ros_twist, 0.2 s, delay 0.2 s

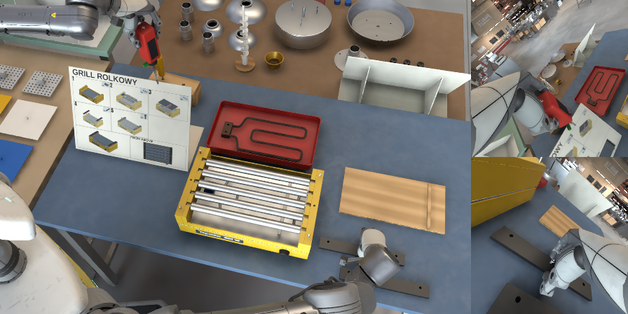R 724 -430 2, 0 0 -100, 89 46 0, 17, tips 16 27 121, 18 74 122, 6 47 78, -11 43 69. L 643 298 479, 0 0 -100, -100 0 0, 36, tips 14 -24 134, 26 -75 135, 7 -76 135, -11 -47 60. Base. Camera 148 -504 1280, 38 39 -84, 66 -75 -4

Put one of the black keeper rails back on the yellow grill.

right_twist: {linear: {x: 0.001, y: -0.001, z: 0.024}, angular: {x: 0.00, y: 0.00, z: 0.00}}
right_gripper: {position: 0.002}
right_thumb: {thumb_x: 0.000, thumb_y: 0.000, thumb_z: 0.000}
right_index: {index_x: 0.001, index_y: -0.006, index_z: 0.001}
right_middle: {middle_x: 0.000, middle_y: 0.000, middle_z: -0.006}
right_ring: {ring_x: 0.000, ring_y: 0.000, ring_z: -0.005}
left_twist: {linear: {x: 0.000, y: 0.000, z: 0.000}, angular: {x: 0.00, y: 0.00, z: 0.00}}
left_gripper: {position: 0.021}
left_thumb: {thumb_x: 0.000, thumb_y: 0.000, thumb_z: 0.000}
left_index: {index_x: 0.000, index_y: 0.000, index_z: 0.000}
left_middle: {middle_x: 0.000, middle_y: 0.000, middle_z: 0.000}
left_ring: {ring_x: 0.000, ring_y: 0.000, ring_z: 0.000}
cmd_vel: {linear: {x: 0.000, y: 0.000}, angular: {z: 0.00}}
